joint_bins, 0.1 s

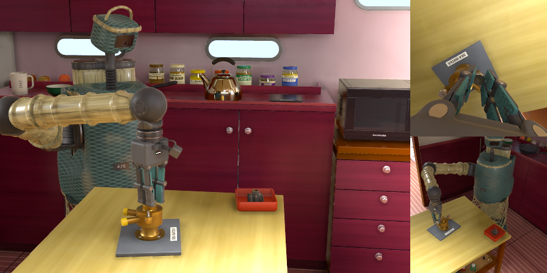R joints 111 20 83 66 108 98 -164, 894 -47 142, 0 0 -100, 50 -86 0, 21. Torso joints 399. Base. Camera 2113 -327 610, -92 32 -24, 33 94 0

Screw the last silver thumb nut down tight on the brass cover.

128 130 128 131 128 127 127 34 128 128 128 128
